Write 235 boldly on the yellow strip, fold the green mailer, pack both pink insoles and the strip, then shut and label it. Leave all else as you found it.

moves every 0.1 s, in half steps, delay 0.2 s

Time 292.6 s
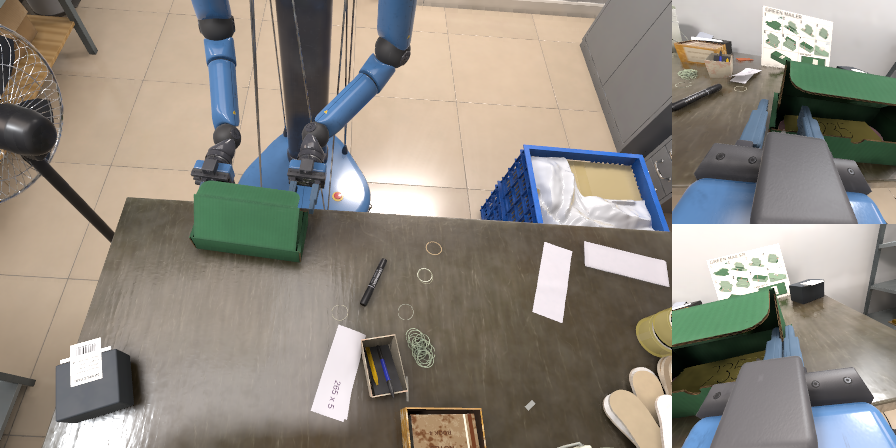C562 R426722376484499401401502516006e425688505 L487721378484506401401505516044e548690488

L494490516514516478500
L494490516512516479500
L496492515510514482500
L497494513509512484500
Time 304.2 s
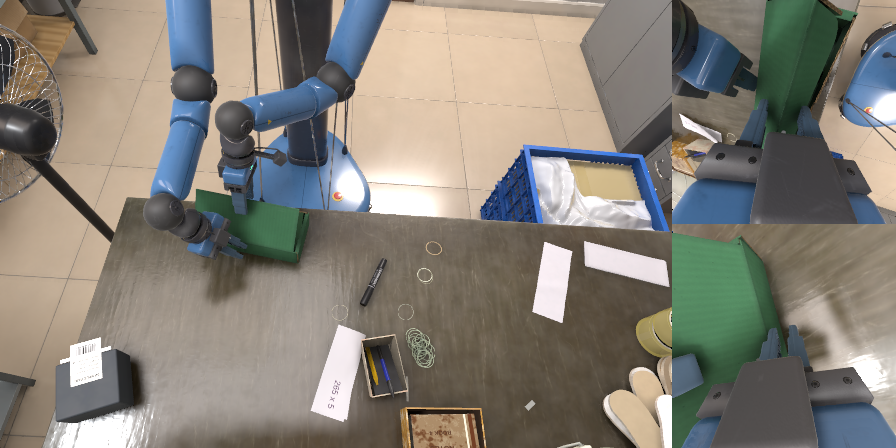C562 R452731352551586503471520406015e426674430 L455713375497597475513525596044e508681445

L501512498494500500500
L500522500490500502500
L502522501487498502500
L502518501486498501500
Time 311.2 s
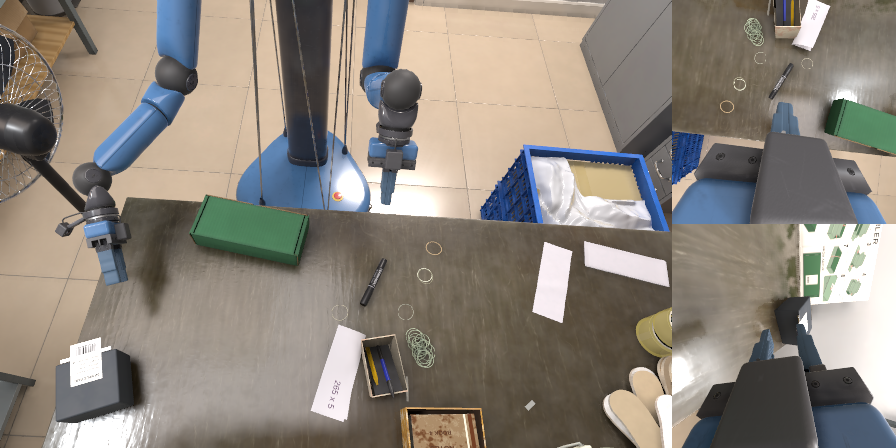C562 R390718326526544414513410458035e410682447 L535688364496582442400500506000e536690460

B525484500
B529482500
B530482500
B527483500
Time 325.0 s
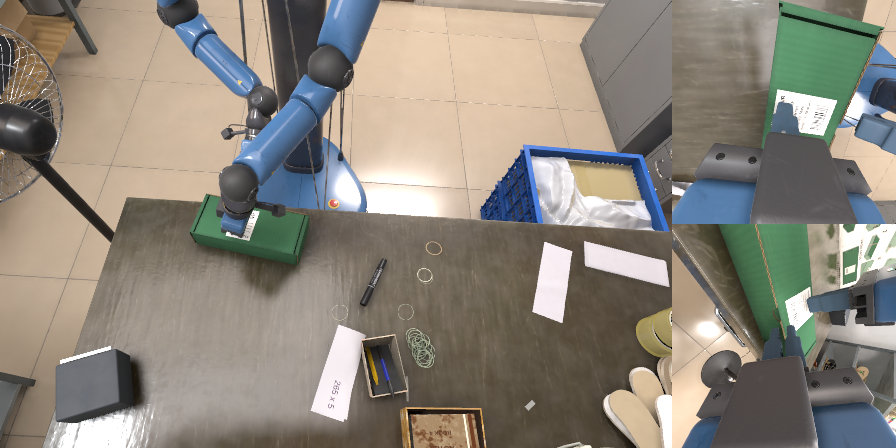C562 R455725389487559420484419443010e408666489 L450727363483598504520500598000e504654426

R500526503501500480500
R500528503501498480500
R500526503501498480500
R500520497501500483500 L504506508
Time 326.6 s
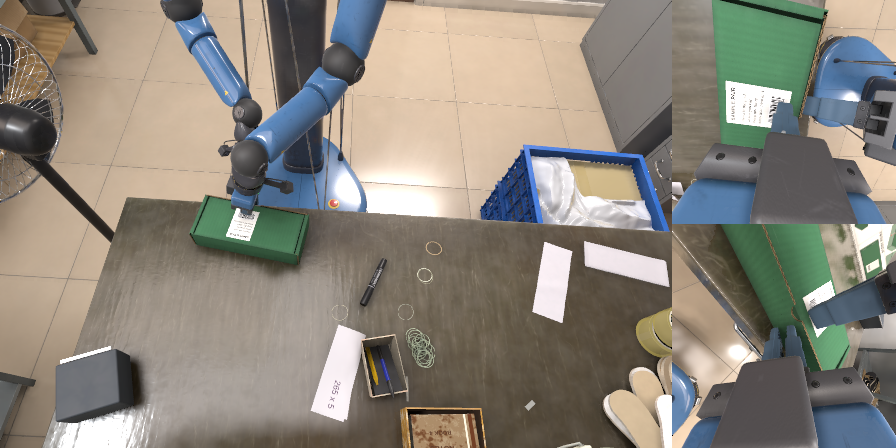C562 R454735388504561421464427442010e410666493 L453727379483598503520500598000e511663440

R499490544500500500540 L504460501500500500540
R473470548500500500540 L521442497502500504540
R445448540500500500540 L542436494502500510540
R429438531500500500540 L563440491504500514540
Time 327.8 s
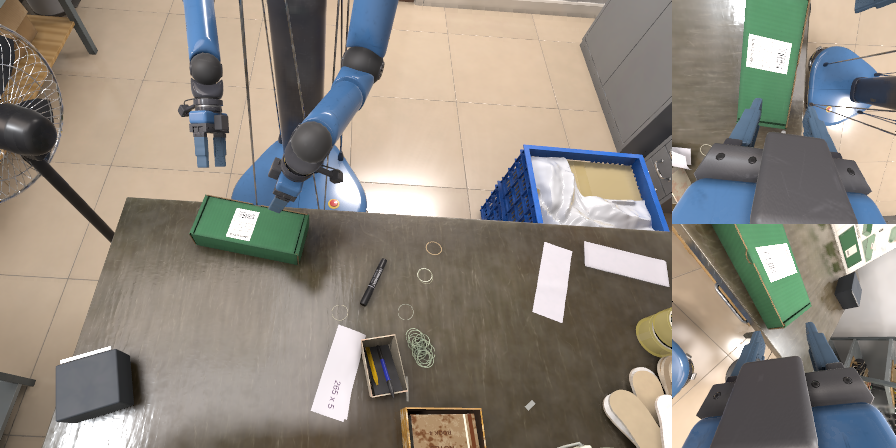C562 R430713403504562422464428441060e414654523 L477702375465594508520499598060e523666444

L535476496502500507500
L518488497
R498502499498500499500
hold
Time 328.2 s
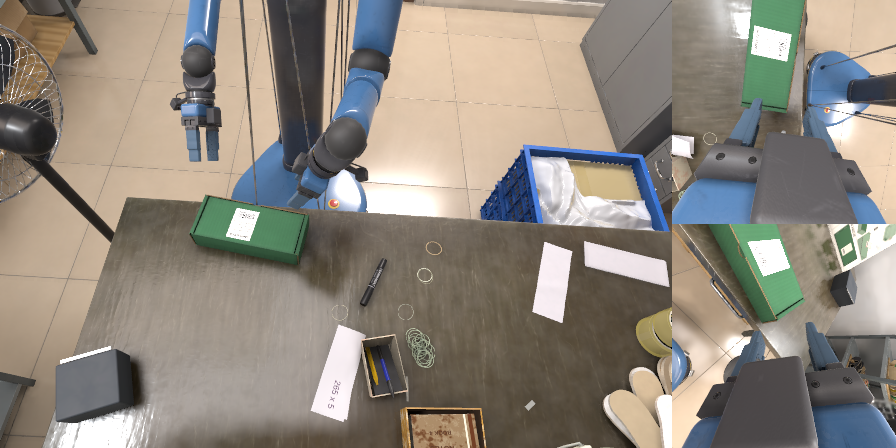C562 R427710404504562421464427441060e423652527 L487695373459591509520500598060e527666443

hold
hold
hold
hold
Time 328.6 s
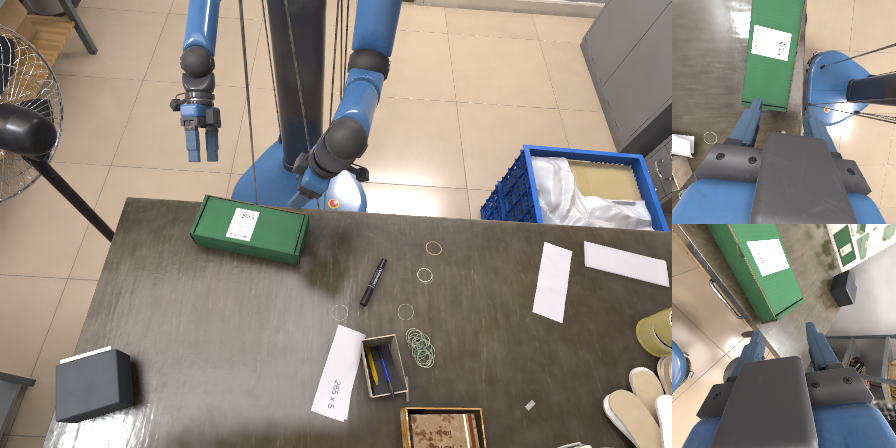C562 R427710404504561421463427442060e423652527 L487695373459591509520500598060e527666443

R502500501 L500498500
hold
hold
L502500501
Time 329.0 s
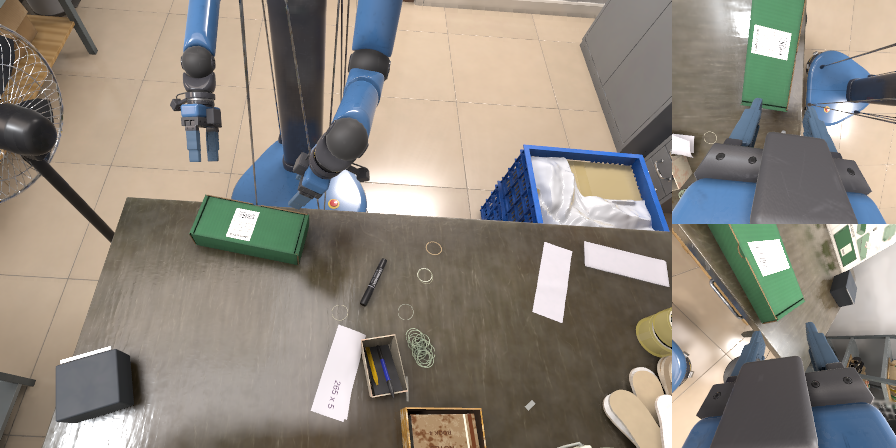C562 R427710404504561421464427442060e423652527 L487695373459591509520500598060e527666443

hold
hold
hold
hold
hold
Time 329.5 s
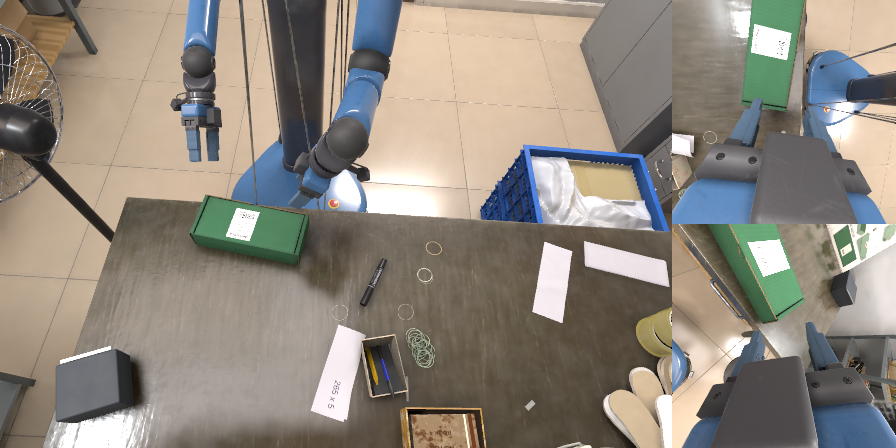C562 R427710404504561421463427442060e422652527 L487695373459591509520500598060e527666443

hold
hold
hold
hold
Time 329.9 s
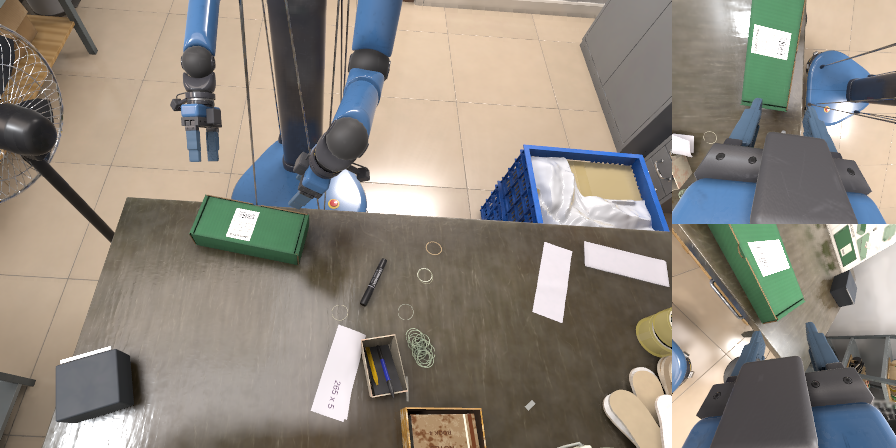C562 R427710404504561421463427442060e422652527 L487695373459591509520500598060e527666443

hold
hold
hold
hold
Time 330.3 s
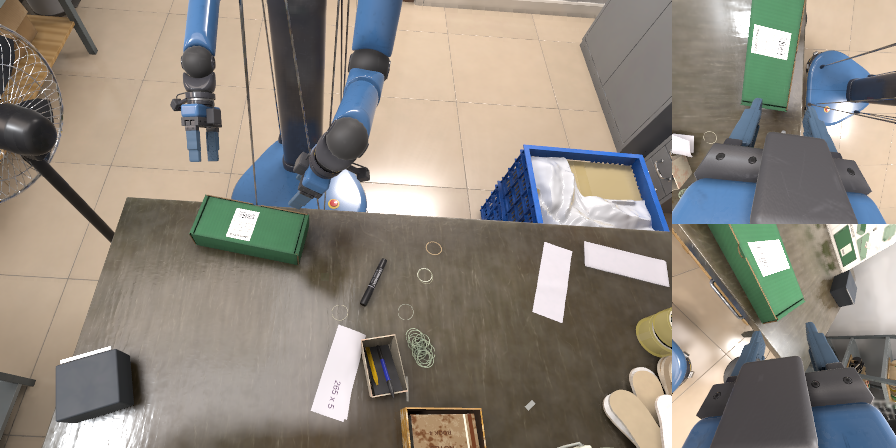C562 R427710404504561421463427442060e422652527 L487695373459591509520500598060e527666443

done
